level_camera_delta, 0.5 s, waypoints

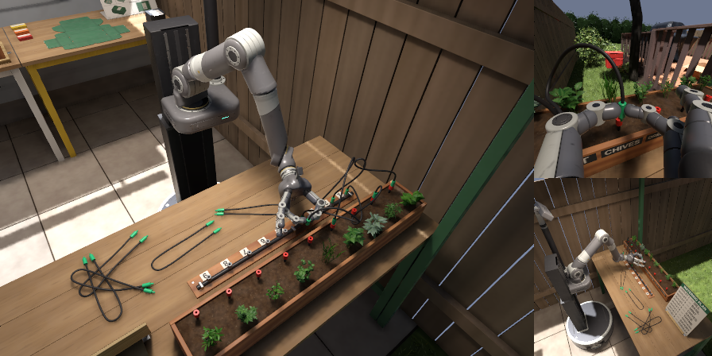R 166 865 679, 28 16 -95, -96 0 -29, 4, tips 0 -15 158, 30 95 175, 0 12 160, -30 95 176. Base. Camera 1873, 3 70 71, 100 -4 0

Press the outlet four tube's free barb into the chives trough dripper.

R512520473492499498496t500517489i500500500m500474481r500500500 B500500500
